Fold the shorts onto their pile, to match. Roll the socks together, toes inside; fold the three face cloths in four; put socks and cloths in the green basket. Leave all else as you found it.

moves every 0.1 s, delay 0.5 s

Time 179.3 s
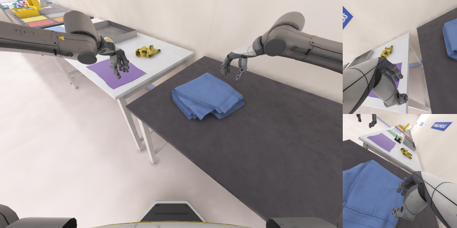C549 R568587378501600499442501582043t514521634i525580635m506581635r488582632e637544289 L437587385501600499474500403043t514479634i525419635m507419635r489419631e373515294 E500549

hold
hold
hold
R501499499
L500499498
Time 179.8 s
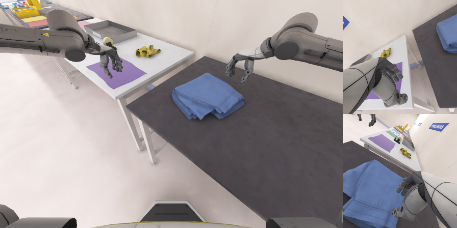C549 R571587373500600500443500582043t514521634i525580635m506581635r488582632e640543284 L431586384500600500465500406043t514479634i525419635m507419635r489419631e369515290 E500549

hold
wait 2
B500499500
B498496498
B496491496
B493486493
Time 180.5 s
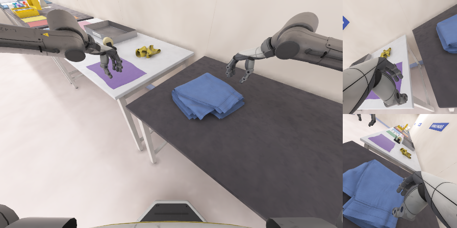C549 R571586373500600500443500582043t514521634i525580635m506581635r488582632e640543284 L431586384500600500465500406043t514479634i525419635m507419635r489419631e369515290 E500549

L503498498500500500500 B491482491
B488478488
B486473486
B484468484
B482464482
B480460480
